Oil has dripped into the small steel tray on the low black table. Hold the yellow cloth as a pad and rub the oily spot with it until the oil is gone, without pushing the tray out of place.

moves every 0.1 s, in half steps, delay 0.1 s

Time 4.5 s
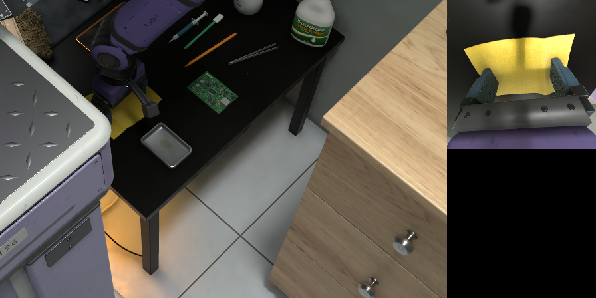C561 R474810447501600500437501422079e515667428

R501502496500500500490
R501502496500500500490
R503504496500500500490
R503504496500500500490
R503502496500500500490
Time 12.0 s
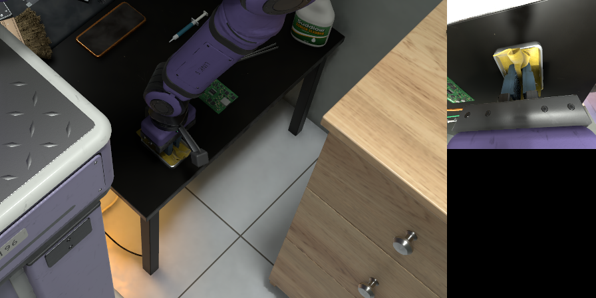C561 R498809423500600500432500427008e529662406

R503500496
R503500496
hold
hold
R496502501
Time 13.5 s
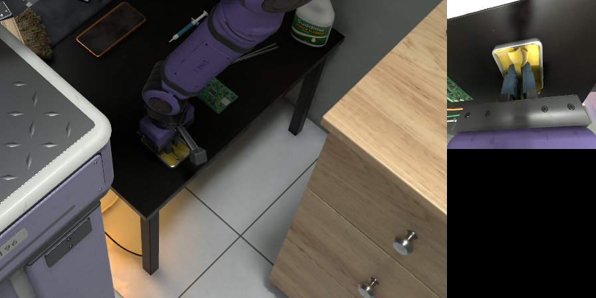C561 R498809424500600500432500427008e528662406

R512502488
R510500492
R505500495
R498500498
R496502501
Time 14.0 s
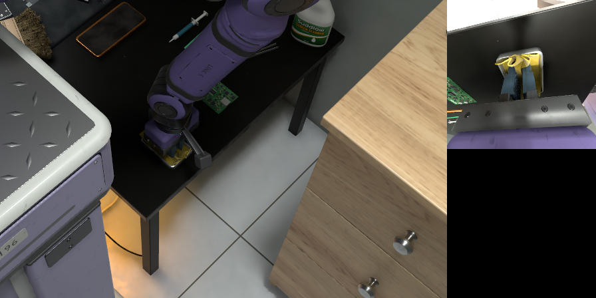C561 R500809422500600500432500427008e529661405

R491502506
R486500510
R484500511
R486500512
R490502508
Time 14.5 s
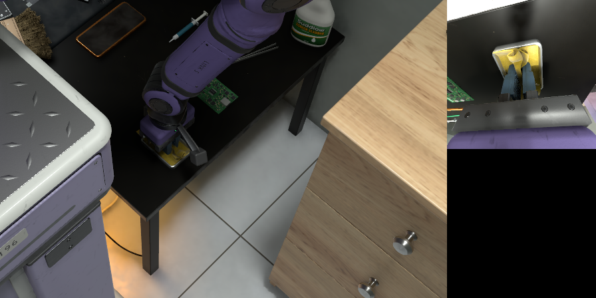C561 R497809424500600500432500427008e528662407

hold
R498500500
R501500496
R505500493
R508500491
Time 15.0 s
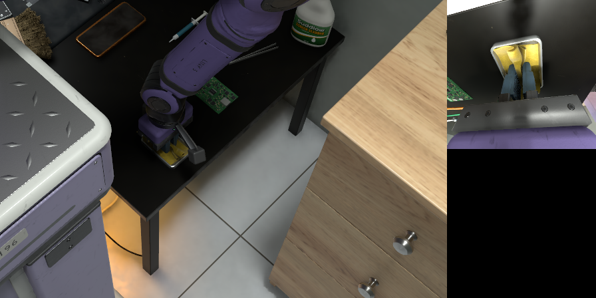C561 R497809424500600500432500427008e528662407

R505500495
R503500496
hold
hold
R500482500
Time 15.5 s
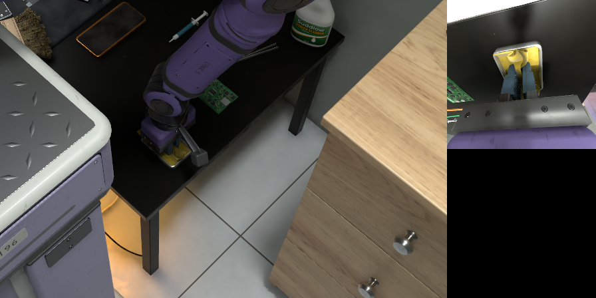C561 R498809423500600500432500427008e529662406

R498462502500498500500
R493444507
R483434515500498500500
R461452536500496500500
R441478554
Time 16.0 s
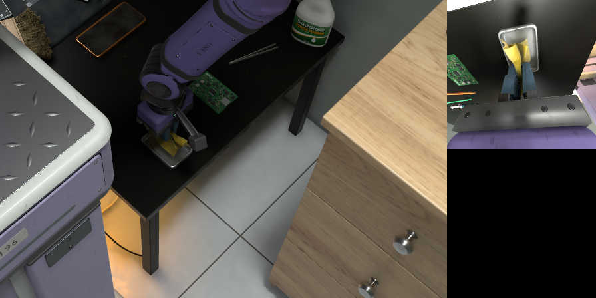C561 R496797426500600500433500426008e531652407

R434496563498496500500
R433504565e464520565
R436516562500498498500e461532556
R441530554500496498500e458540553
R459540537e463544538
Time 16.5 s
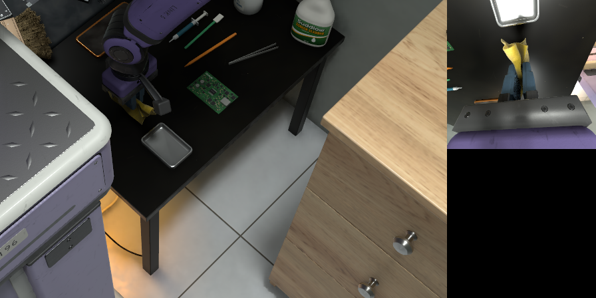C561 R478799443500600500436500424008e523655423

R481546517
R495536505
R498520502502498500500
R500508500
hold
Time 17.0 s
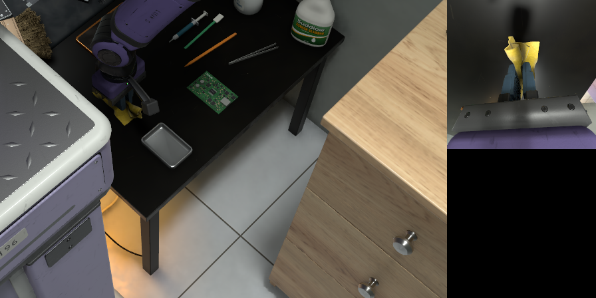C561 R474808447500600500437500422008e516665429

R500498498
hold
hold
hold
R500478500
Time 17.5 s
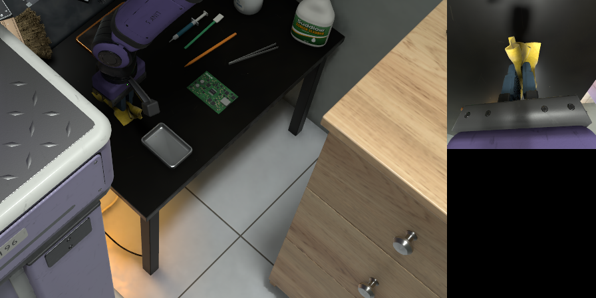C561 R474808447500600500437500422008e516665428

R503458496500502500500
R515446484
R530444469500502500500
R549460452500504500500
R564482438
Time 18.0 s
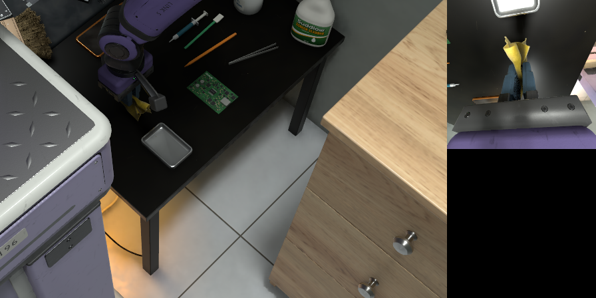C561 R481796440500600500435500424008e524653422

R571494432500504500500
R569500431498504500500e532486435
R562506438498504500500e525494442
R552514448e516502454
R532522467500502500500e507514473
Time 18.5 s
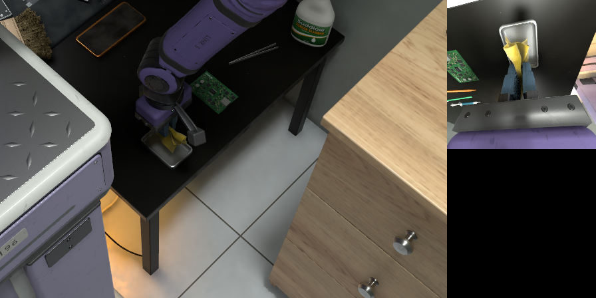C561 R497797424500600499433500426008e531650408

R515526484e498520489
R505516495
hold
hold
hold
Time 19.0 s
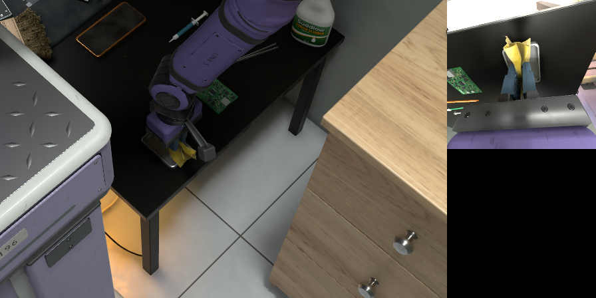C561 R501801421500600499432500426008e532653404

hold
hold
hold
hold
R498500502
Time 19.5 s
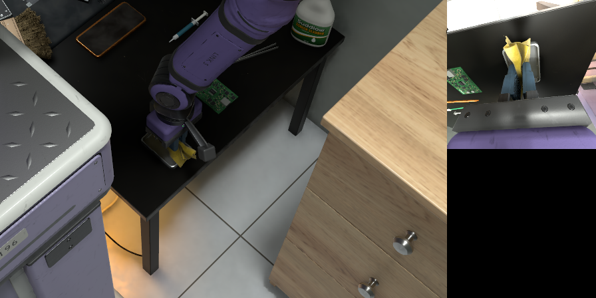C561 R501801421500600499432500426008e532653404

R498506500502502500500
R500510500
R500510500
R500508500
R498508500
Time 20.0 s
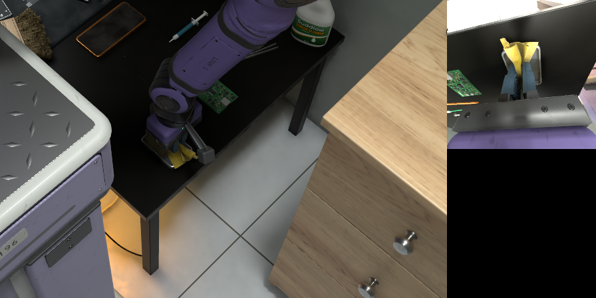C561 R501803421500600500432500427008e531656403

R498508500
R498510500
R500510500
R500508500
R498508500
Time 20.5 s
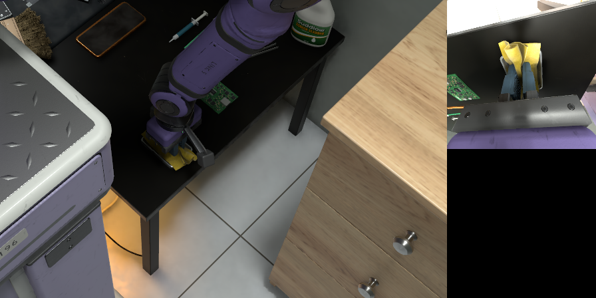C561 R501806421500600500432500427008e531658404

R498508500
R500506500
R500504498
R498504498
R498504500
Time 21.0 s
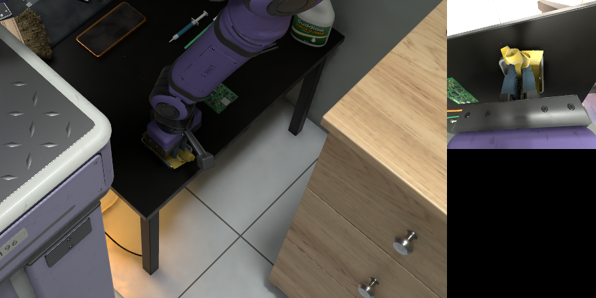C561 R501809421500600500432500427008e530660404

R498504500
R498504500
R500498500
hold
hold
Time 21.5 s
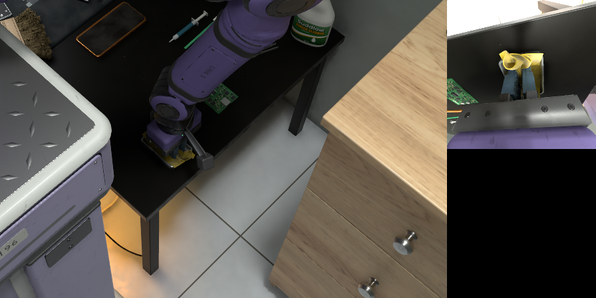C561 R501809421500600500432500427008e530661404

R498498500
hold
hold
R500498498
R503500496
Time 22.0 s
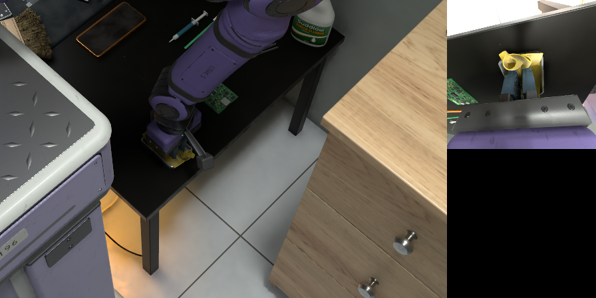C561 R501809421500600500432500427008e530661404

hold
R498502500
R495502503
R490500508
R488500510
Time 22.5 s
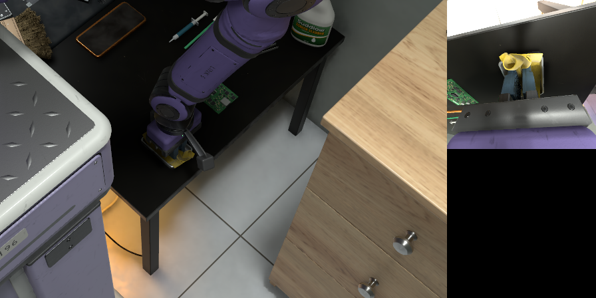C561 R501809421500600500432500427008e530661404

R486500512
R486500512
R486500512
R488502510
R488500508
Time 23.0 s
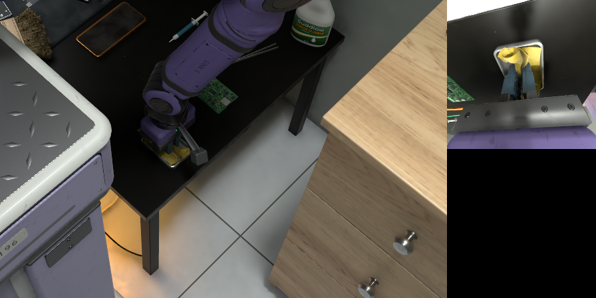C561 R498809424500600500432500427008e528662406

R493500505
R500500500
R505500497
R507500493
R510500490500502500500
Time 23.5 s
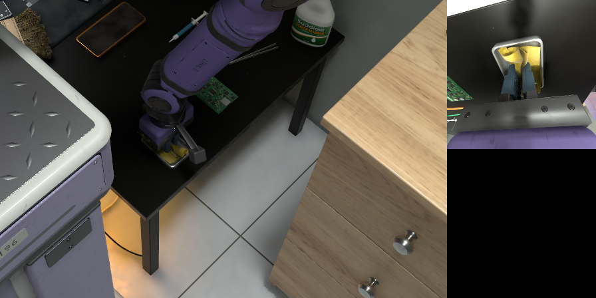C561 R497809424500600500432500427008e528662407

R512500488
R512500490
R510500490
R508500489
R508502491
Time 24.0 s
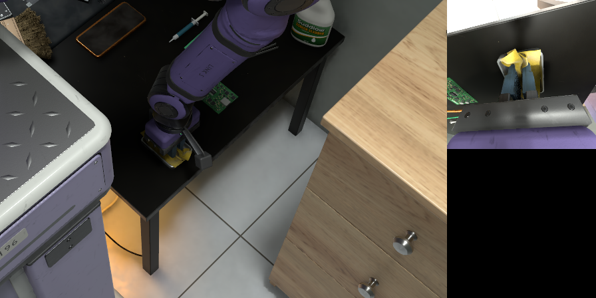C561 R501809421500600500431500427008e529661404

hold
R500500500
R495500503
R493500507
R491500506
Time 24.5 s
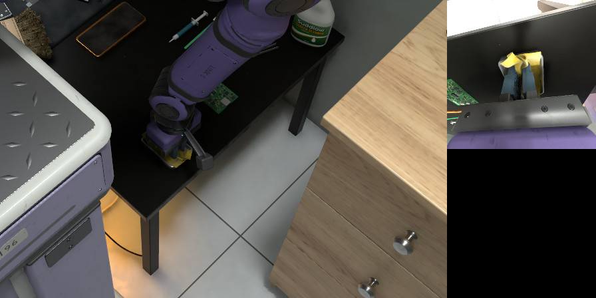C561 R501809421500600500431500427008e529661404

hold
hold
hold
R498480500
R498458502500498500500
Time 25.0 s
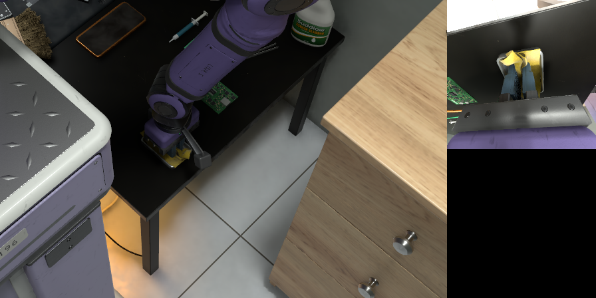C561 R500809422500600500431500427008e529661405

R488440508500496500500
R472434519500496500500
R448454537500496500500
R425482553
R414500558500496500500
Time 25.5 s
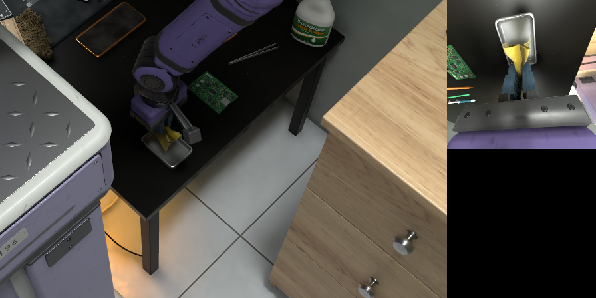C561 R491796428500600500434500425008e531651409

R416506558e465530557
R418514558500496500500e459538556
R425524553500496500500
R447538537
R474546518500498500500
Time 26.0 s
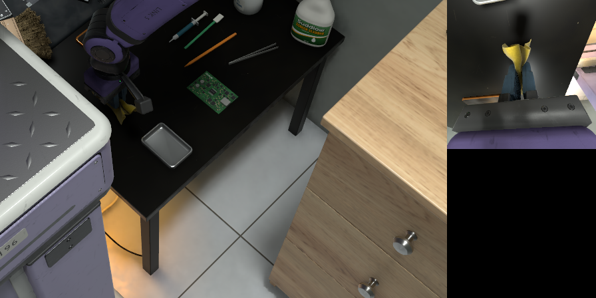C561 R470800443500600500436500423008e520660425

R489538506
R496524499
hold
R500502500
hold
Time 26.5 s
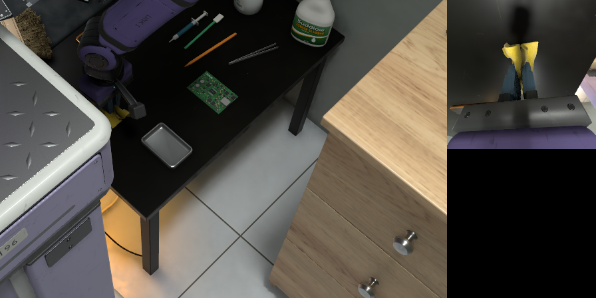C561 R468808445500600500437500422008e515667428

hold
hold
hold
R500498498
hold
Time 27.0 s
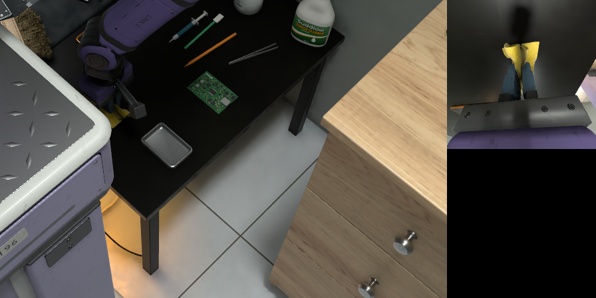C561 R468808445500600500437500422008e515667428

R500498498
hold
hold
hold
R498498500500500500535
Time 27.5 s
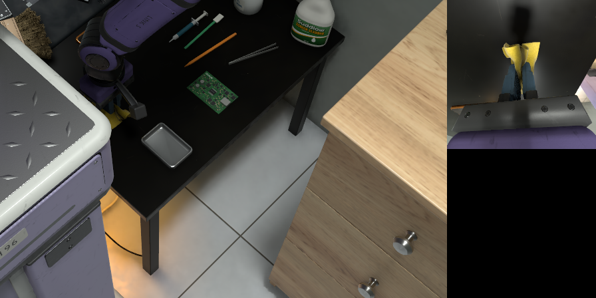C561 R468808444500600500437500422008e515667428

hold
hold
hold
hold
hold
